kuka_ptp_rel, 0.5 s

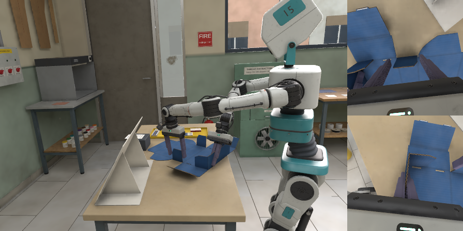R joints 81 -2 -113 87 -112 34 23, 392 204 821, 11 55 -83, 98 -19 1, 3. L joints 81 24 -95 49 -84 80 103, 592 219 848, -8 -9 -99, 98 -19 -6, 90. Torso joints 386. Base. Camera -13 1341 1427, 46 -85 -27, -88 -47 -5

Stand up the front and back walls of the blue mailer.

R: PTP_REL {A1 0.04, A2 0.00, A3 -0.01, A4 0.05, A5 -0.01, A6 0.01, A7 0.05}
R: GRIP(0.0)
L: PTP_REL {A1 1.28, A2 5.91, A3 -0.26, A4 11.28, A5 -0.60, A6 0.08, A7 5.42}
